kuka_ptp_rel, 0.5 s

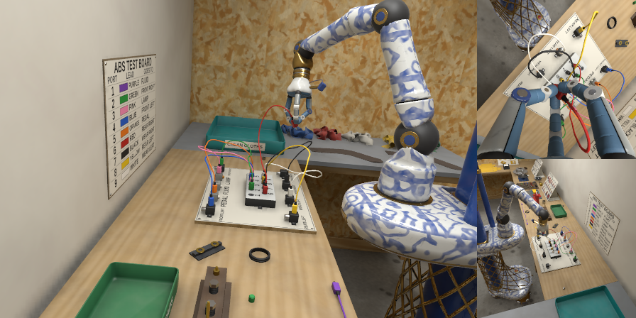R joints 41 18 -11 97 17 80 -73, 356 -256 274, 3 34 -94, 96 24 12, 6, tips 0 -6 143, 12 4 144, -13 4 145. Torso joints 598. Base. Camera 534 955 516, 1 -95 -31, -100 -4 8

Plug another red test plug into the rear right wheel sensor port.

PTP_REL {A1 17.60, A2 22.09, A3 4.55, A4 -25.73, A5 5.85, A6 9.12, A7 -36.92}
GRIP(10.2)
SET_thumb({thumb_x 0.0, thumb_y -1.1, thumb_z 1.1})
SET_middle({middle_x 0.0, middle_y 1.0, middle_z 0.0})
